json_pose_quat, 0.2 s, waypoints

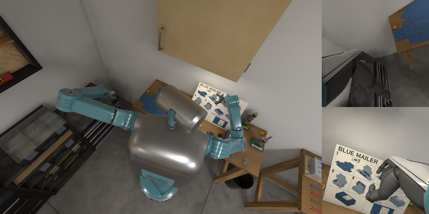R 533 -277 259, 16 35 -92, 92 -39 1, 26, tips 16 18 106, 16 76 107, 7 43 75. L 285 526 192, -17 -4 -98, -95 -26 17, 96, tips 15 12 123, 21 -106 124, 4 -106 125. Base. Camera -275 -22 1149, 55 14 -82, 30 -95 4
{"right": {"position": [0.533, -0.277, 0.259], "rotation": [0.106, -0.816, -0.543, -0.166], "gripper": 0.026, "thumb": [0.016, 0.018, 0.106], "index": [0.016, 0.076, 0.107], "middle": [0.007, 0.043, 0.075]}, "left": {"position": [0.285, 0.526, 0.192], "rotation": [0.068, 0.792, -0.605, -0.054], "gripper": 0.096, "thumb": [0.015, 0.012, 0.123], "index": [0.021, -0.106, 0.124], "middle": [0.004, -0.106, 0.125]}, "base": [0.000, 0.000, 0.000]}

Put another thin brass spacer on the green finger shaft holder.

{"right": {"position": [0.537, -0.217, 0.245], "rotation": [0.100, -0.812, -0.555, -0.149], "index": [0.016, 0.075, 0.107], "middle": [0.007, 0.043, 0.074]}}
